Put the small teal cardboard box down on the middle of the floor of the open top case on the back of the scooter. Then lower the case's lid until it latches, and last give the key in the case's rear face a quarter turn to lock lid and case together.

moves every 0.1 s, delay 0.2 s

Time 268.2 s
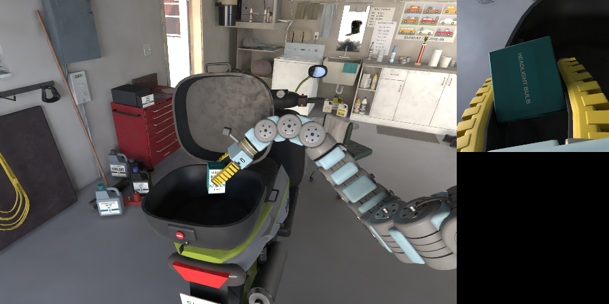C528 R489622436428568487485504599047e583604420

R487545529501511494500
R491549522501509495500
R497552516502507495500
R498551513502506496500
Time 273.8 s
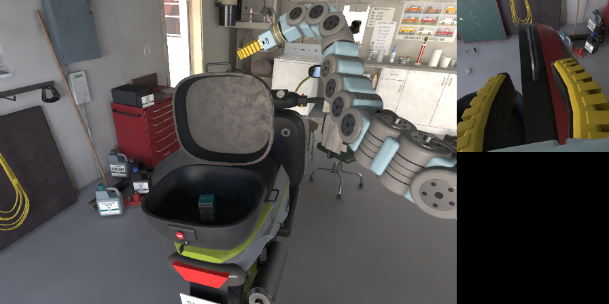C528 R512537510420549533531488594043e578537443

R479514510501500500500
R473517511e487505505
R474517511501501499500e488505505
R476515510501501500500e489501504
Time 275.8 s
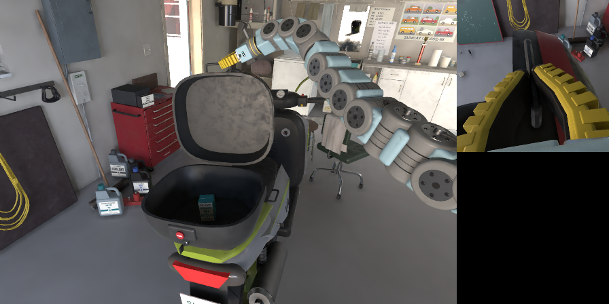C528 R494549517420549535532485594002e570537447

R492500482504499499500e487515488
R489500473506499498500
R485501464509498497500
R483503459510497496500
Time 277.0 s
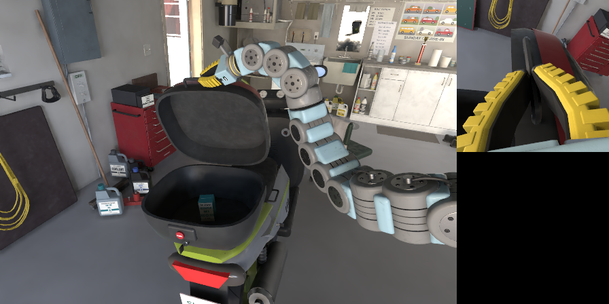C528 R479554470426542553522440577002e556571420

R484529456513497494500
R485531457513497494500
R486534459513498494500
R487536461513498495500
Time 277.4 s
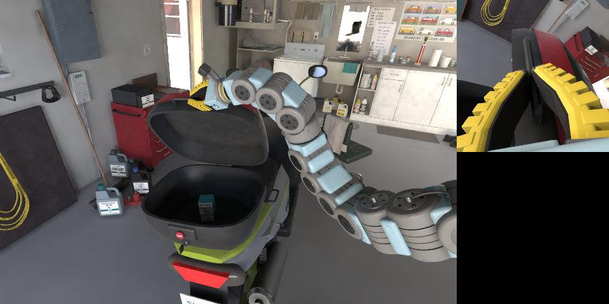C528 R473565449427535559514424563002e555585408

R488539463513498495500
R489541465513498494500
R490542468513499494500
R491544470513499494500
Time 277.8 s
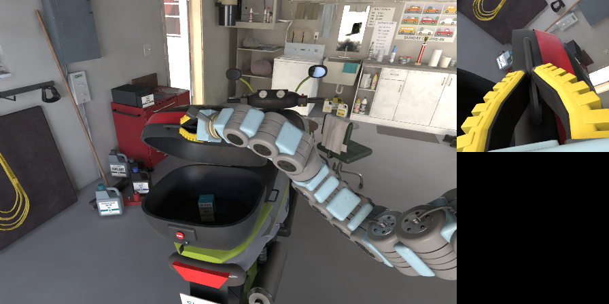C528 R468580431428528563506411546003e557599397

R492546472514499495500e506537474
R494547475514499495500e506538475
R495549477514499495500e507538476
R496549480514499495500e507540476
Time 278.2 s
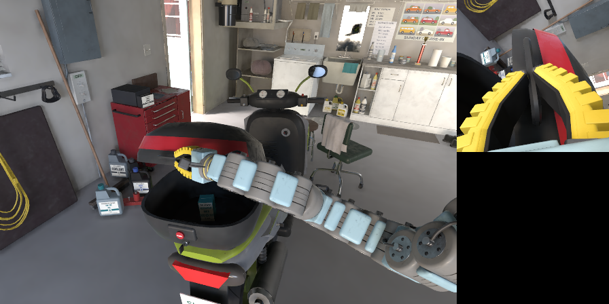C528 R466599417428520566498404526003e560613386

R497550483513499494500e509537479
R498551486513499494500
R499546490513499495500
R499541493511499496500
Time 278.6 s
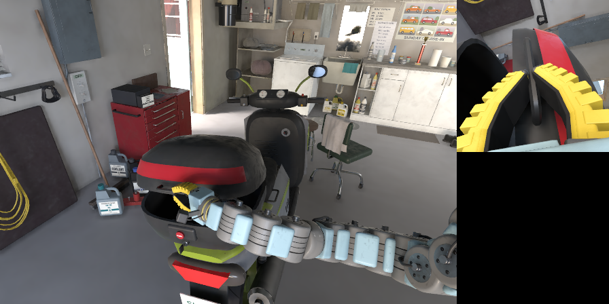C528 R465621408427511568490401505003e564630377

R499533496508500497500
R499527498507500497500
R499519500505500498500
R498514501504500499500
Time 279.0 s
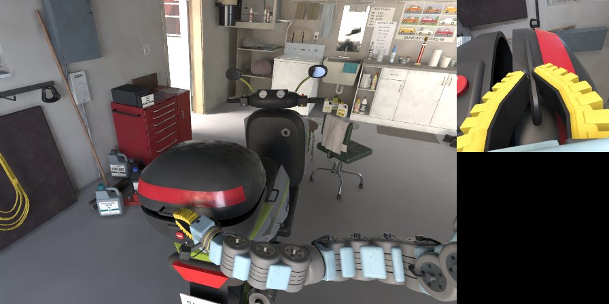C528 R466638403426504568484402490003e569641372

R498511502504500499500
R498509502503500499500
R497504502
R497502502499501499500
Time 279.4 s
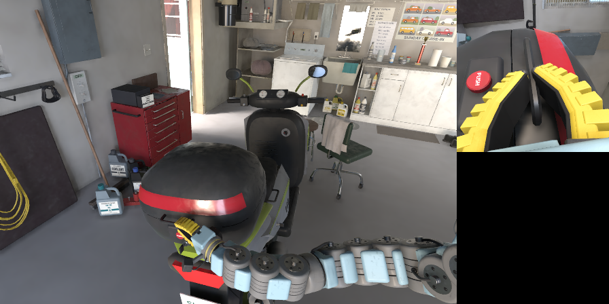C528 R466644403426501567483403483003e570645370

hold
hold
R497502502499501500522
hold
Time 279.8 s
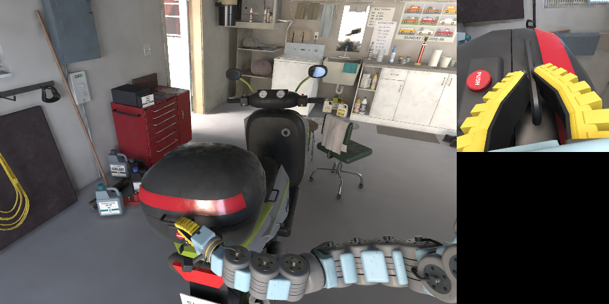C528 R466644403426502567482403483003e570645370

hold
R497502502500500500500
hold
hold
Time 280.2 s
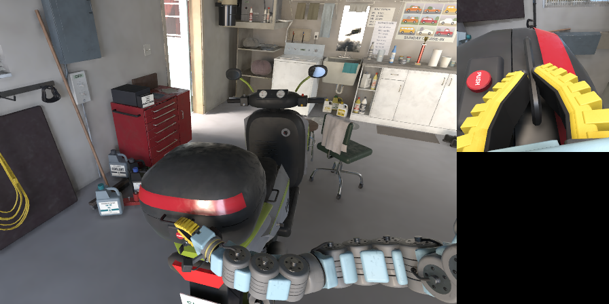C528 R466644403426502567482403483003e570645370

hold
hold
R500500498
R499502485498503501500
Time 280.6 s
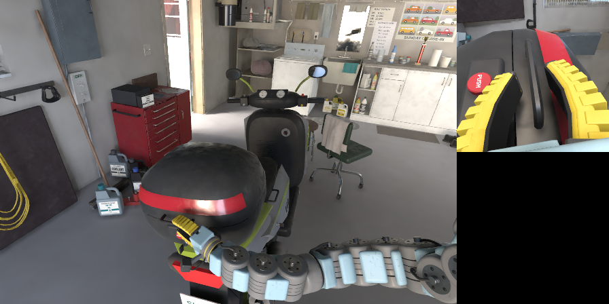C528 R466644403426502567482403483029e570645370

R497503472497507502500
R492501469497510498500
R488498474497511493500
R484496479497511489500
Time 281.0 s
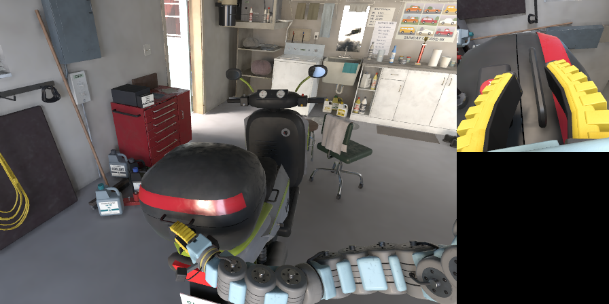C528 R465645395430503572482402487029e567647364

R484496483498510487500
R483493486498509486500
R485494488498508486500
R488495491498507488500
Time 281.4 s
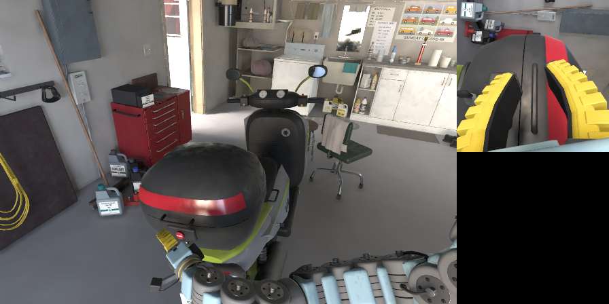C528 R458644387443516581465406494029e552643349

R492496493499505492500
R496498496499503496500
R499499498499501498500
hold
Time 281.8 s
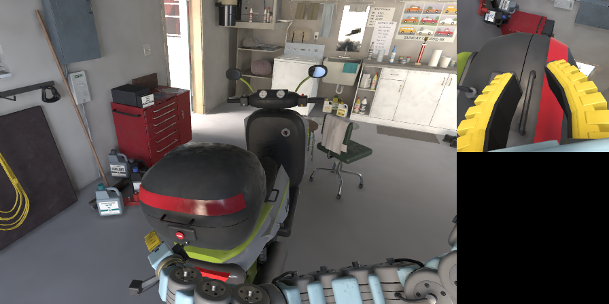C528 R453642384453525585452413499029e540636339

hold
hold
R500503500
R500508500e500507499
R500513500e499513500
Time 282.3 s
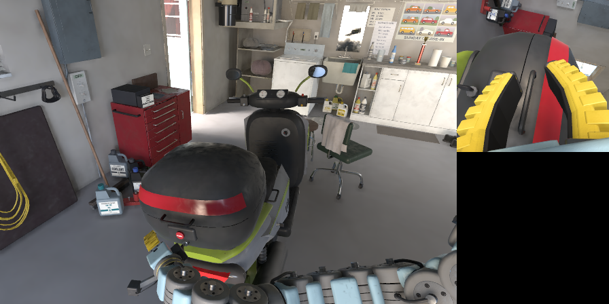C528 R453642383454526585451413500029e539635338

R500517500e499518500
R500521500e500521499
R500523500e500521499
R500523500e500520499
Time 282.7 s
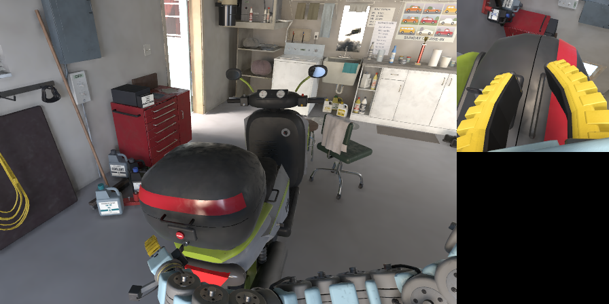C528 R453647383454526585451413500029e539640338

R500519499e500518500
R500518500e500518500
R500516500e499517500
R500516500e499517500
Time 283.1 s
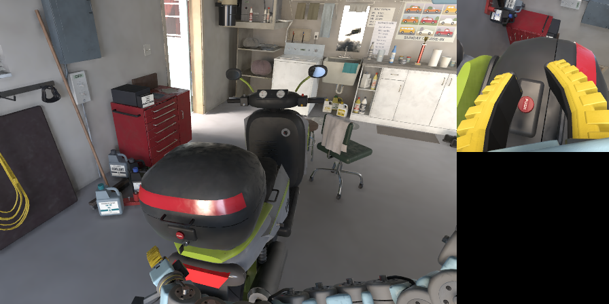C528 R453657383454526585451413500029e539649337

R499517500e499518500
R500519500e500519500
R500519500e500519500
R500519500e500519500
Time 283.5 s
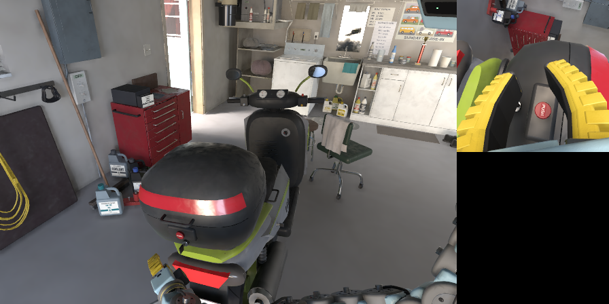C528 R453665384454526585451413500029e539657337

R500518500e500518500
R500516500e500517500
R500517500e500517500
R500516500e500517500
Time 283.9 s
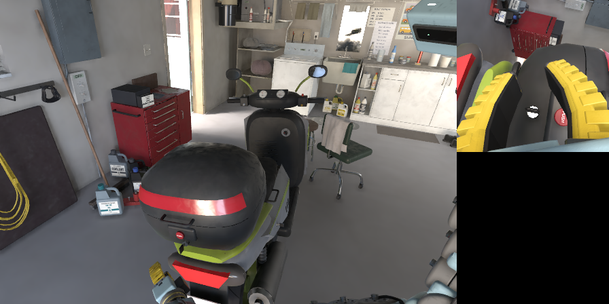C528 R453673384454526585451413500029e539665337

R500517499e500517500
R500517500e499517500
R500518500e500518500
R500517500e500518500
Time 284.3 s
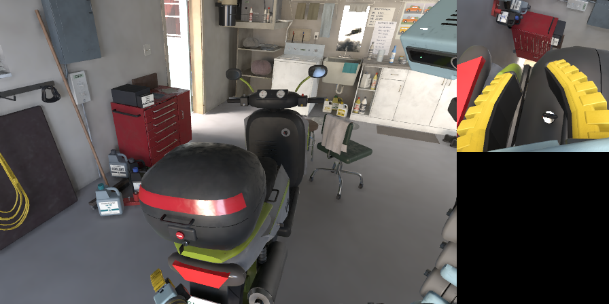C528 R453681383454526585451413500029e539672337

R500518500e500518500
R500517500e500517500
R500517500e500517500
R500516500e499517500
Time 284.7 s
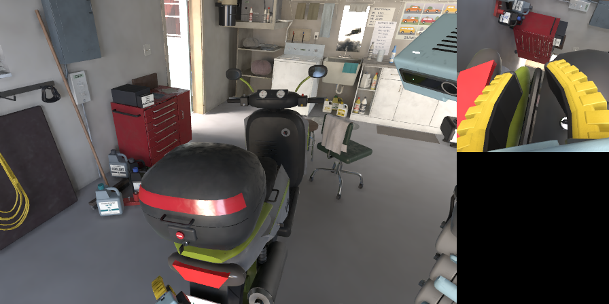C528 R453688383454526585451413500029e539680337

R500513500e499516501
R500508500e499511501
Re499505500
hold
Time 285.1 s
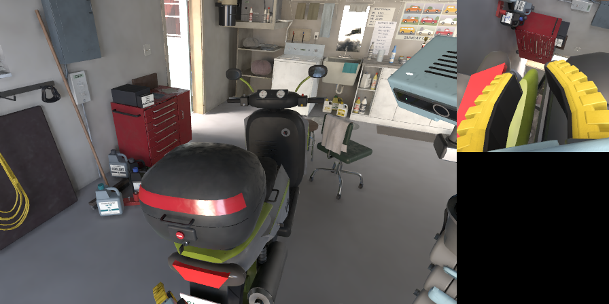C528 R453695383454526585451413500029e539688338

hold
hold
hold
R497497500500502494500
R495492501499503489500
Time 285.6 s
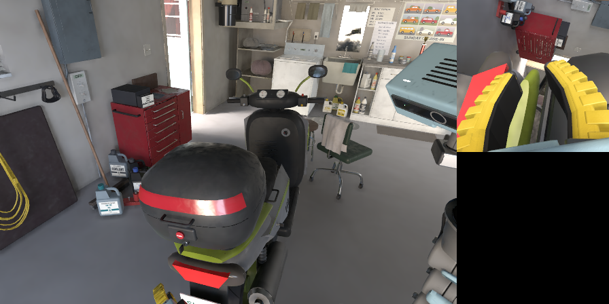C528 R453696383454526585451413500029e539689338

R493487501499504486500
R495486504499505484500
R497485504498506483500
R498483505498506483500
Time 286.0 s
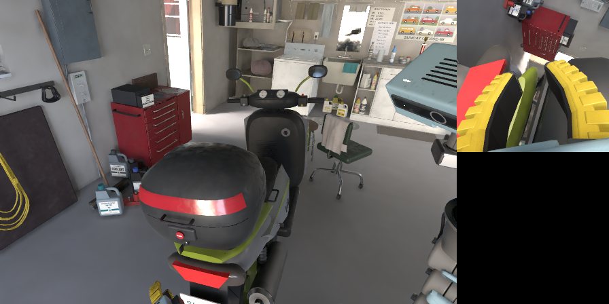C528 R451693384461533586439421503029e533683334

R500485505498505483500
R502484504498505483500
R504483504498505483500e474466482
R504483504497505483500e475469489
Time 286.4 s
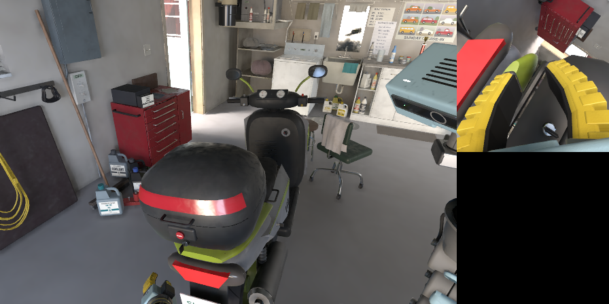C528 R450686387478543588422439510029e521668325

R506483506497504483500e475468492
R507483505498504482500e476465492
R508483505498505482500e477465496
R509483505497505483500e478466500
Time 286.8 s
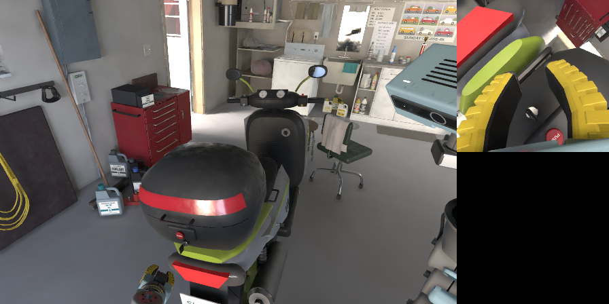C528 R452679389495549587410461517029e511654320

R510483506497505484500e479466503
R510485506497505483500e480466508
R510487508497505484500e480466512
R510489510498506485500e481467519
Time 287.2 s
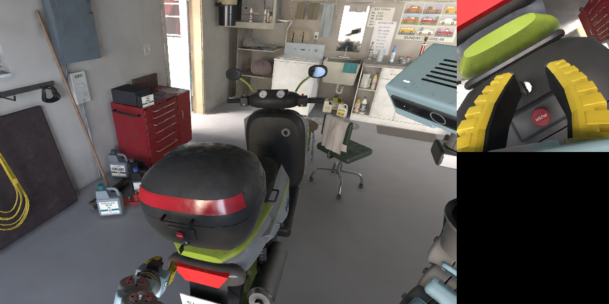C528 R456672391514551585404486524029e502640319

R507494508498505489500e483475521
R505496509499504493500e491483524
R506499506499503495500e494489520
R504499505
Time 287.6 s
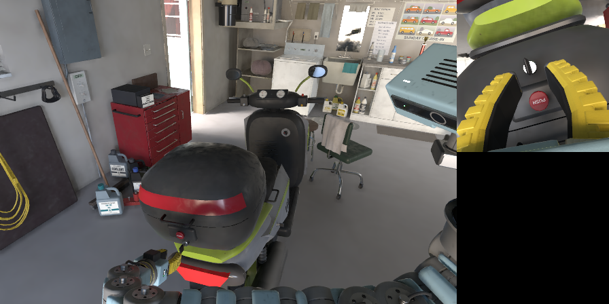C528 R460667394530548582405507531029e494628325

hold
hold
hold
hold
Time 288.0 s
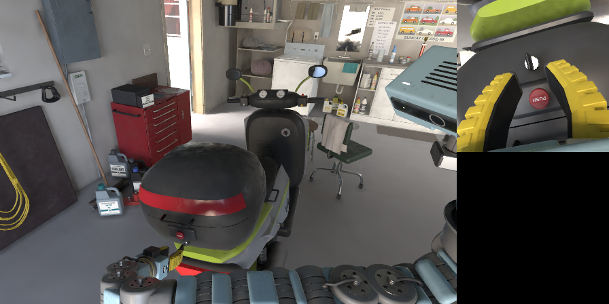C528 R461666396534547581406511533029e493625330

hold
R501501500
hold
hold
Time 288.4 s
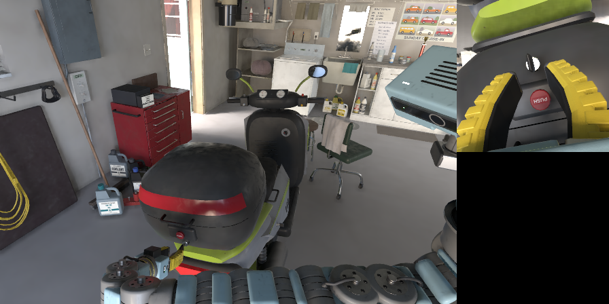C528 R461667396534548581406512533029e493626330

hold
R503505506502499499500e503509496
R507509514505499498500e502506498
R509511516
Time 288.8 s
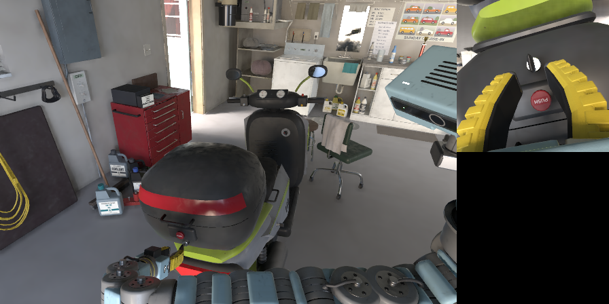C528 R461667396535548581406512533029e493626330

R506509517502499500500
R506507514
R505506511
R502503506
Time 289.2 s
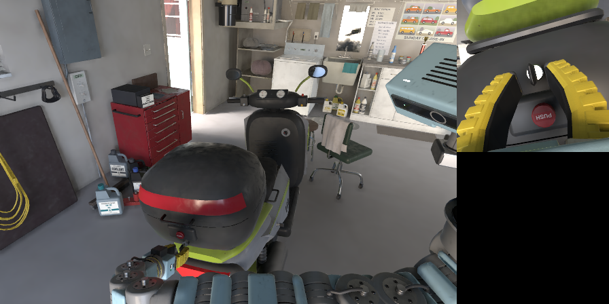C528 R465671403535543583406512533029e494627331

R500501502
hold
R499499500500500500471
hold
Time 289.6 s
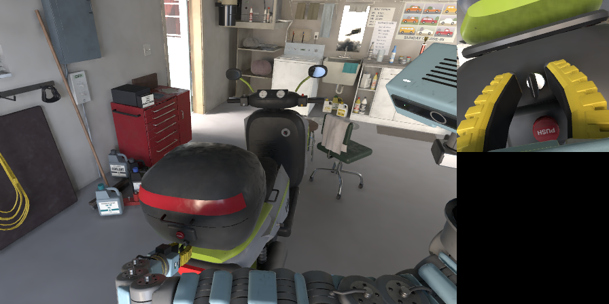C528 R466673406535543584406512533029e494627332

hold
hold
hold
hold
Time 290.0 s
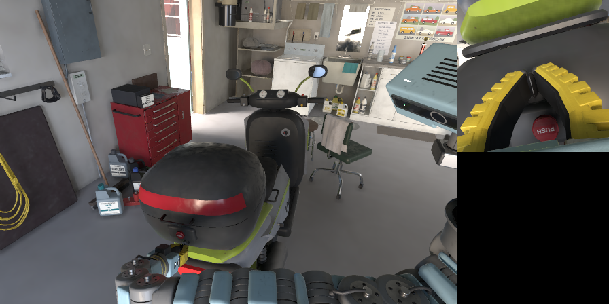C528 R466673405535543584406512533004e494627332

R500500502500500502500
R500500502503500508500
R500500501504500513500
R500500501505500516500
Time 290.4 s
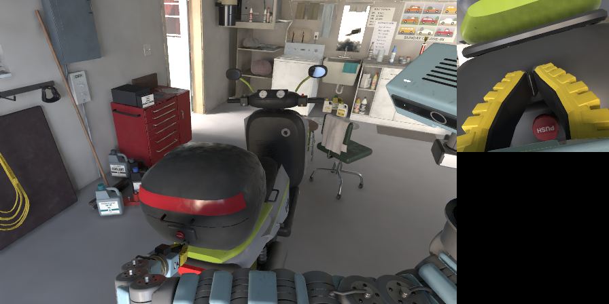C528 R466672405534543584406511533004e494626332

R499501501506501517500e514512485
R500501501506501517500
R500501501507500518500
R500501501507500518500
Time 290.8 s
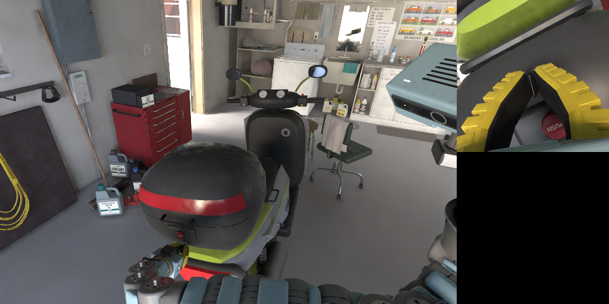C528 R466673405524543587406487533004e499625327

R500501501507501517500
R500501501507501517500
R500501501506501517500
R500501501506500517500
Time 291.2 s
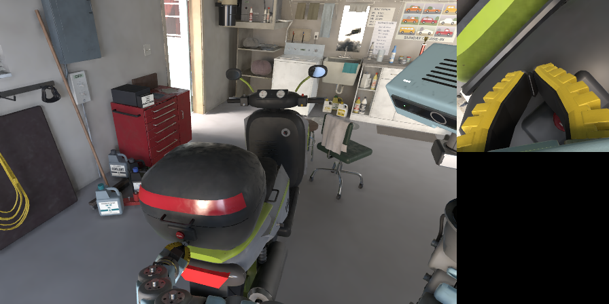C528 R466672406513540591414459530004e507634322

R500501501506500517500
R500501501507501517500
R500500501506501518500
R500500501506500518500
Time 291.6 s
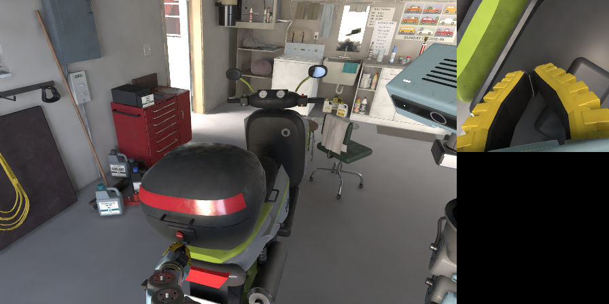C528 R466672406503533594428436525004e514643319

R500501501506500517500
R500501501506500517500
R500501501506500517500
R500501501505500518500
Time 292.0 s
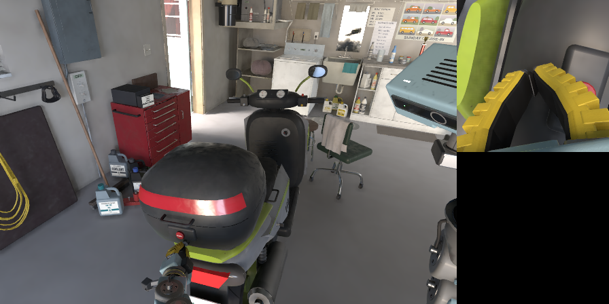C528 R465672406496523597448417518003e520653319

R500500501505500518500
R500500502506500517500
R500500502505500516500
R500500502504500513500e506522518
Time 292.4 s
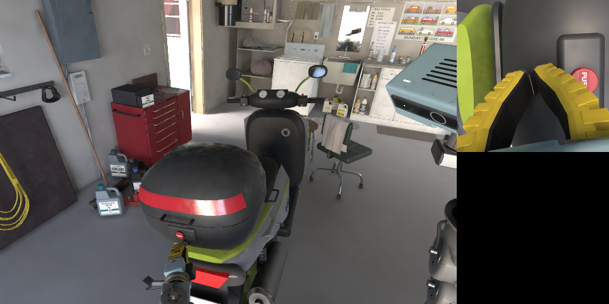C528 R465672405491512599472404509003e525663323

R500500502503500510500
R500501502e502511510
hold
hold
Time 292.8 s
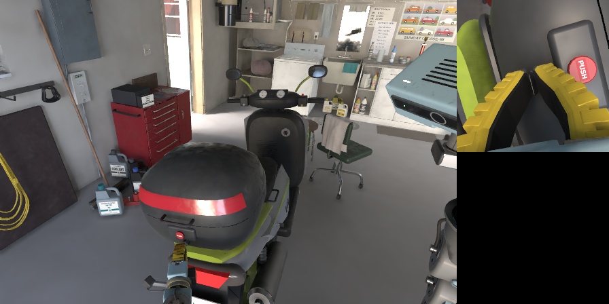C528 R465672405490503599491400502003e528672329

hold
hold
R500501501500500501524
hold
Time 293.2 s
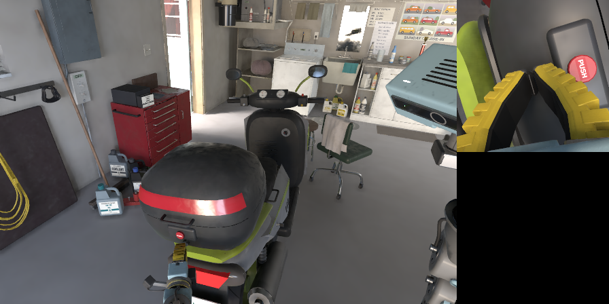C528 R465672406490503599492400502004e528673330

hold
hold
R500500496
R501499483e503506497
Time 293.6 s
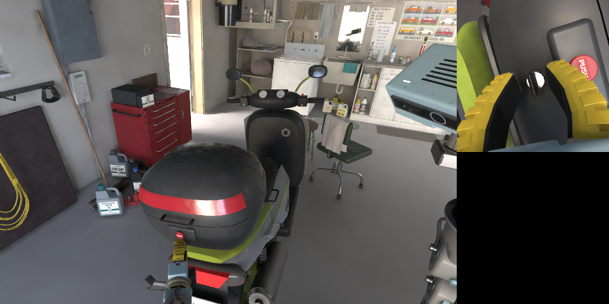C528 R465672406490503599492400502031e528673330

R503499468500500500540e505512494
R505500459500500500540
R505499457500501500540
R504498457500501500526
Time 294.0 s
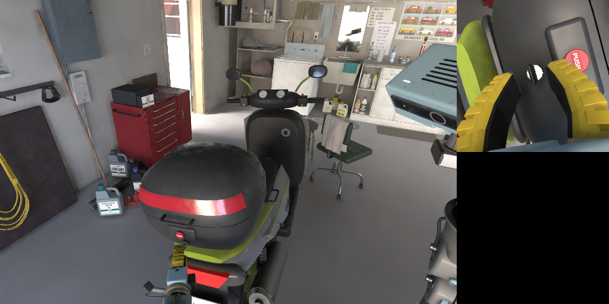C528 R466672398489503599493400503033e530676329

R504498462
R503498470
R502499479
R501499489
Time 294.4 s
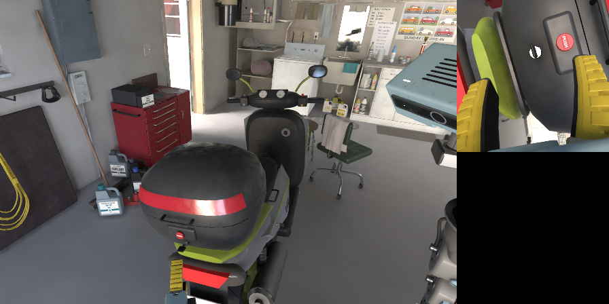C528 R468671380489504599493400503075e531678320

hold
R500500500
hold
hold
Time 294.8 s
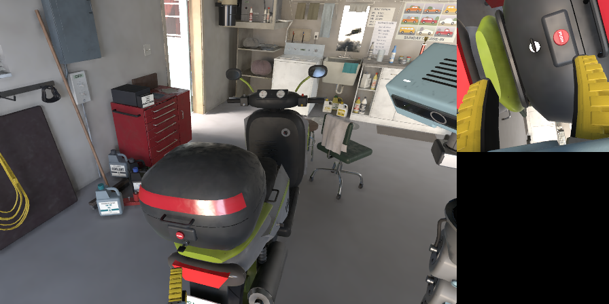C528 R469671375490503599493400503075e531678315

hold
hold
hold
hold
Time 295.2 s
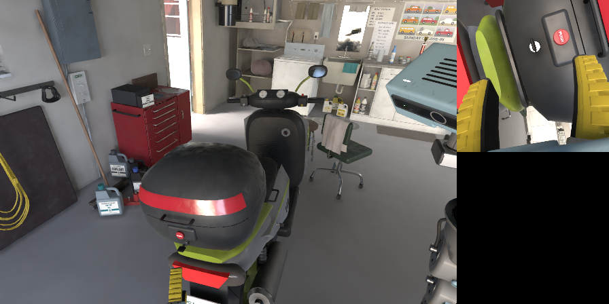C528 R469671375490503599493400503075e531678315

hold
hold
hold
hold
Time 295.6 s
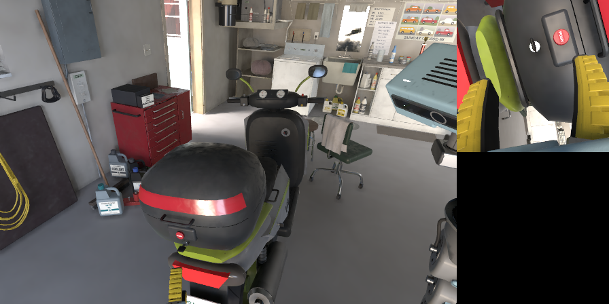C528 R469671375490503599493400503075e531678315

done
